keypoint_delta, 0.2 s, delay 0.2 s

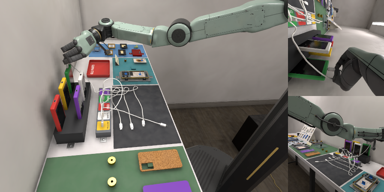R -307 341 633, -83 46 -32, 23 -24 -94, 0, tips 20 51 127, 25 62 130, 8 54 76, -14 52 67. Base. Camera 532, 5 61 79, 100 -9 0

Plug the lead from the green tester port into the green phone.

R499511501499501504501499495t506524484i506476481m500500501r500499501 B500500500
